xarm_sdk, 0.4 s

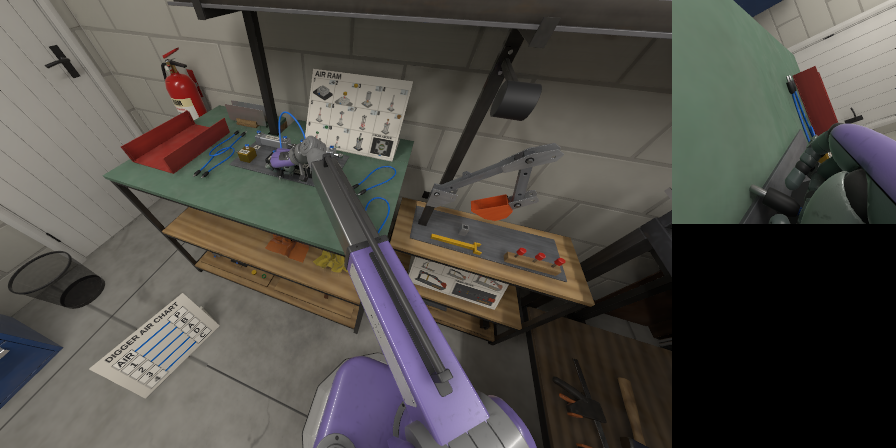R 643 659 835, 36 34 -87, -30 93 23, 9, tips 17 28 104, 18 68 105, 7 36 86, -9 31 78, -18 32 70. Base. Head 20 50. Camera 28 199 1394, 60 22 -77, 34 -94 0
arm.set_servo_cartesian([643.3, 658.9, 835.4, 165.0, 25.7, -168.7])
arm.set_gripper_position(80)
arm.move_thumb(17.2, 28.2, 103.7)
arm.move_index(17.8, 68.0, 105.2)
arm.move_middle(6.6, 35.9, 86.4)
arm.move_ring(-8.9, 31.3, 78.5)
arm.move_little(-18.5, 32.1, 70.1)
base.move(0.0, 0.0, 0.0)
head.move(20.1, 50.0)

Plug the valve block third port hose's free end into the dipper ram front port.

arm.set_servo_cartesian([643.2, 659.2, 834.7, 165.0, 25.7, -168.7])
arm.set_gripper_position(35)
arm.move_thumb(17.2, 32.2, 103.7)
arm.move_index(17.8, 64.0, 104.2)
arm.move_middle(6.1, 36.2, 86.1)
arm.move_ring(-9.2, 31.3, 77.4)
arm.move_little(-18.1, 32.3, 70.5)
base.move(0.2, -0.2, 0.0)
